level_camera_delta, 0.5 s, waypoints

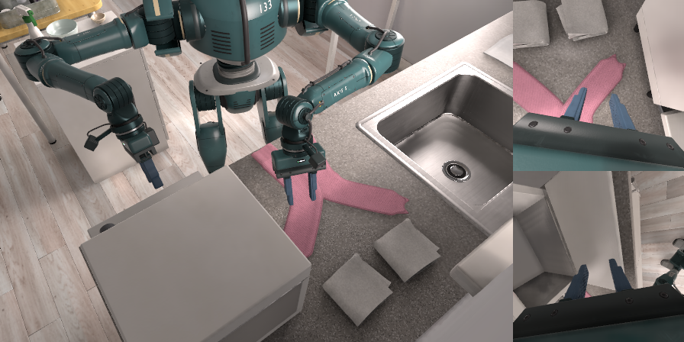R -249 709 526, 27 88 -39, -51 47 72, 39. L 92 740 495, 11 91 -39, -98 3 -21, 42. Base. Camera 848, -1 79 61, 100 2 0

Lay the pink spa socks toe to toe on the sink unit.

R606497591505439527503 L494509489 B500500500
